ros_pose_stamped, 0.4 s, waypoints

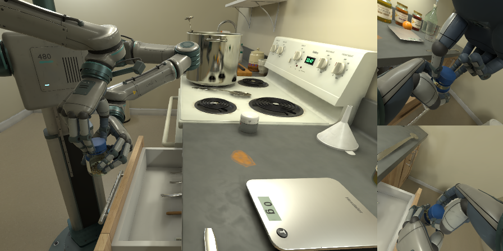R 523 -4 245, 3 0 -100, 64 -77 2, 34, tips 16 20 122, 23 69 122, 8 69 124, -8 28 65, -17 31 57. L 529 -9 195, 43 -77 -47, -87 -50 2, 36, tips 16 -19 122, 24 -69 123, 7 -72 122, -8 -28 64, -17 -31 56. Camera 966 -77 489, -73 53 -44, 58 82 3
right_pose: {position: {x: 0.5235, y: -0.0040, z: 0.2452}, orientation: {x: 0.941, y: 0.338, z: 0.014, w: 0.003}}
right_gripper: {position: 0.0335}
right_thumb: {thumb_x: 0.0159, thumb_y: 0.0203, thumb_z: 0.1222}
right_index: {index_x: 0.0228, index_y: 0.0689, index_z: 0.1219}
right_middle: {middle_x: 0.0075, middle_y: 0.0687, middle_z: 0.1245}
right_ring: {ring_x: -0.0077, ring_y: 0.0282, ring_z: 0.0649}
right_little: {little_x: -0.0169, little_y: 0.0307, little_z: 0.0570}
left_pose: {position: {x: 0.5291, y: -0.0089, z: 0.1949}, orientation: {x: 0.744, y: -0.428, z: 0.440, w: 0.263}}
left_gripper: {position: 0.0363}
left_thumb: {thumb_x: 0.0158, thumb_y: -0.0193, thumb_z: 0.1217}
left_index: {index_x: 0.0238, index_y: -0.0693, index_z: 0.1225}
left_middle: {middle_x: 0.0068, middle_y: -0.0720, middle_z: 0.1216}
left_ring: {ring_x: -0.0077, ring_y: -0.0282, ring_z: 0.0642}
left_little: {little_x: -0.0168, little_y: -0.0313, little_z: 0.0562}

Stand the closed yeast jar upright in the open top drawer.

right_pose: {position: {x: 0.5219, y: -0.0055, z: 0.2435}, orientation: {x: 0.999, y: 0.051, z: 0.010, w: 0.006}}
right_gripper: {position: 0.0184}
right_thumb: {thumb_x: 0.0179, thumb_y: 0.0623, thumb_z: 0.1042}
right_index: {index_x: 0.0218, index_y: 0.0599, index_z: 0.1209}
right_middle: {middle_x: 0.0045, middle_y: 0.0358, middle_z: 0.1075}
right_ring: {ring_x: -0.0077, ring_y: 0.0292, ring_z: 0.0629}
right_little: {little_x: -0.0163, little_y: 0.0301, little_z: 0.0582}
left_pose: {position: {x: 0.5291, y: -0.0089, z: 0.1956}, orientation: {x: 0.744, y: -0.427, z: 0.441, w: 0.263}}
left_gripper: {position: 0.0214}
left_thumb: {thumb_x: 0.0203, thumb_y: -0.0591, thumb_z: 0.1047}
left_index: {index_x: 0.0219, index_y: -0.0525, index_z: 0.1185}
left_middle: {middle_x: 0.0055, middle_y: -0.0527, middle_z: 0.1141}
left_ring: {ring_x: -0.0078, ring_y: -0.0283, ring_z: 0.0628}
left_little: {little_x: -0.0162, little_y: -0.0309, little_z: 0.0574}
